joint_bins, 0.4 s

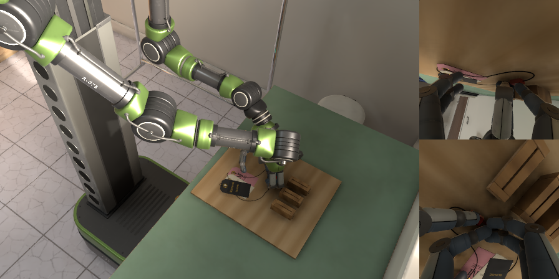R joints -29 36 49 30 -93 72, 569 95 828, 13 -9 -99, 71 -69 15, 0, tips 0 -5 128, 12 5 130, -12 -1 129. L joints -1 -11 102 16 -37 -136, 523 104 852, 34 -66 -67, 85 52 -8, 90, tips 0 54 146, 12 -53 147, -12 -53 147. Torso joints 671. Base. Camera 786 -571 1865, -35 52 -78, 82 58 1

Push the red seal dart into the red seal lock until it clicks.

127 128 128 128 129 129 0 128 128 128 128 127 127 128 128 128 128 128 128 128 128 128 179 128 128 128 128 128 128 128 128 128 128 128 128 128
